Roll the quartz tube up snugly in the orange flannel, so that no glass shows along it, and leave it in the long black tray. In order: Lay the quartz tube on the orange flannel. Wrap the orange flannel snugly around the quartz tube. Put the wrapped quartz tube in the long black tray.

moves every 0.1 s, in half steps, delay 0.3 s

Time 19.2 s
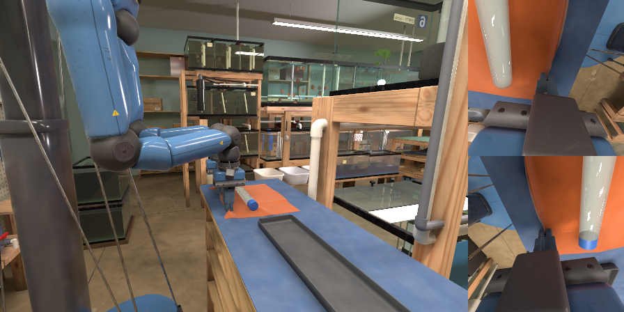C510 R495577426500600500597500524002e437518371 L485577464500600500403500476002e405518469

R510480503501500498500 L508482503500500500500
R523458506501500496500 L521460506501500496500
R537446508501500493500 L537448508502500494500
R545448510502500491500 L546448513503500492500
R559460516 L559458516502500494500
R569474519500500497500 L570472517501500496500
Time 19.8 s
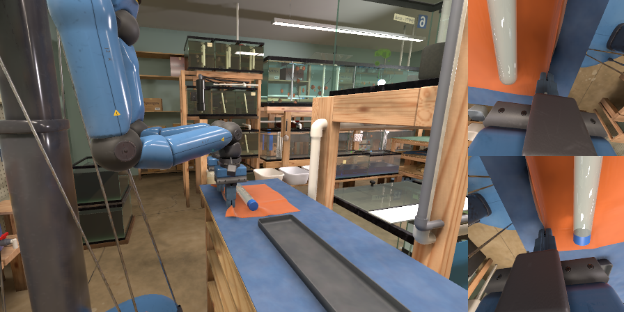C510 R497572426502600501597498524002e438518372 L487573465502600500403502476002e406518469

R572492518500500500500 L575492518500500500500
R569508516499500504500 L569508519499500504500
R553524514498500509500 L553524514498500509500
R537532508498500509500 L537534508498500509500
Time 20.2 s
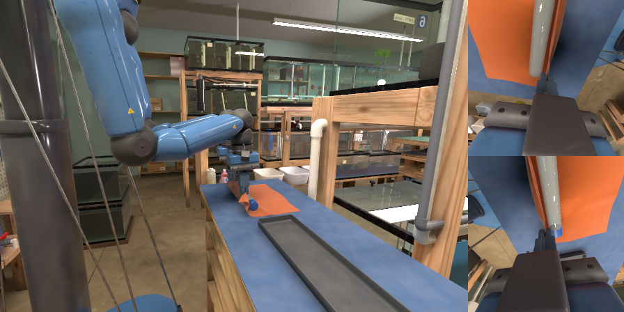C510 R508564429506600501597494524002e446516378 L498564467506600502403506476002e417517469

R518522504 L516522505
R503506500 L502506501
hold
hold
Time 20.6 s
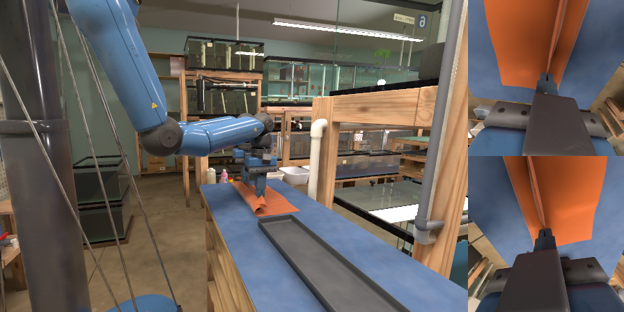C510 R522568432500600500597500524002e457512385 L512569471500600500403500476002e432513470

hold
hold
R502502501
R502502501
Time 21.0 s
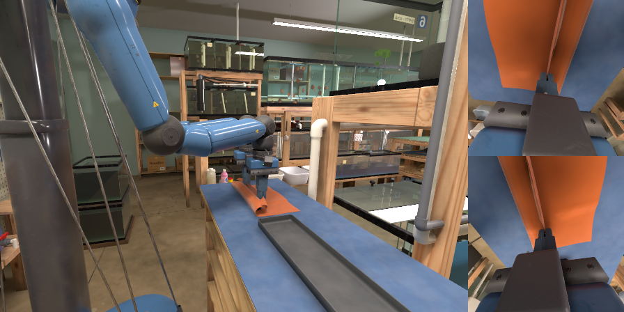C510 R522569432500600500597500524002e458512385 L512569471500600500403500476002e432513470

L500498500
hold
hold
hold
